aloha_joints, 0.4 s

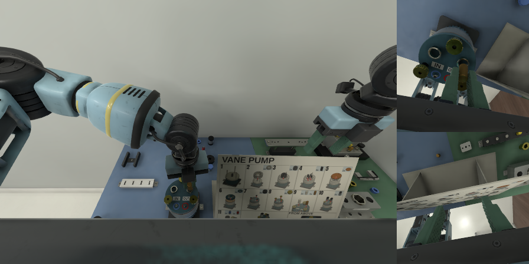R joints 136 71 -116 127 106 -92 54, 324 -331 321, 0 0 -100, -1 -100 0, 60. L joints 110 17 -112 118 -80 66 -75, 290 28 184, -12 -3 -99, 16 -99 1, 15. Torso joints 517. Base. Head 0 46. Camera 93 0 623, 70 0 -72, 0 -100 0
[1.928, 0.297, -1.948, 2.058, -1.389, 1.155, -1.316, 0.13, 2.375, 1.241, -2.021, 2.209, 1.853, -1.604, 0.936, 0.55, 0.517, 0.000, 0.000, 0.000, 0.000, 0.800]

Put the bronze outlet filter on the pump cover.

[1.918, 0.297, -1.956, 2.051, -1.400, 1.151, -1.322, 0.10, 2.375, 1.241, -2.021, 2.209, 1.853, -1.603, 0.936, 0.55, 0.517, 0.000, 0.000, 0.000, 0.000, 0.800]
